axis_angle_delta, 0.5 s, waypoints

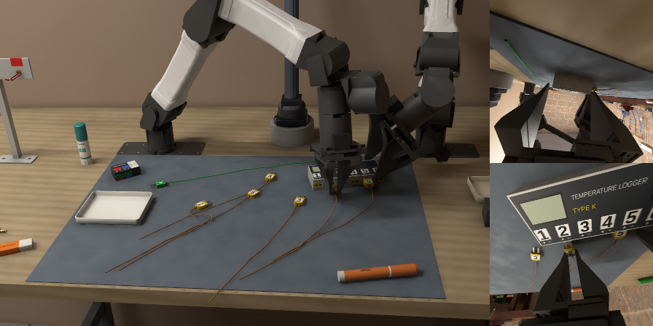R 274 96 23, 31 7 -95, -22 98 0, 15. L 189 177 29, 17 -78 -60, 98 21 0, 75. Camera 1244 88 585, -88 -14 -46, -13 99 -6

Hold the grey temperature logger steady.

right position: 0.0 0.0 0.0; rotation: 0.90 -0.41 -0.11 0.1; gripper: 0.5
left position: -0.1 0.1 -0.4; rotation: 0.42 0.58 -0.70 1.2
